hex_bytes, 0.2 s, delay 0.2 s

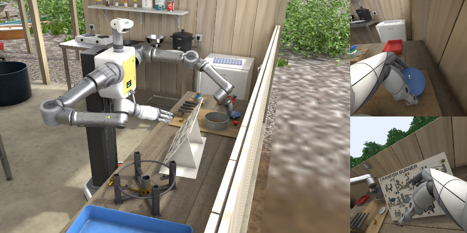R -59 682 1389, 39 50 77, 89 0 -45, 104, tips 9 -10 133, 25 112 135, 7 113 135, -11 113 131. L 437 887 1836, 50 87 -5, -10 -1 -100, 62, tips 10 3 134, 16 -103 136, 7 -47 80, -11 -44 71. Base. Camera 933, 1 45 89, 100 -3 0

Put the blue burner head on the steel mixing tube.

80080080080080080000080080080080080080080080080080080080080C8037E58008008009098008008008008008008007FF7E28007FF7DE800800800
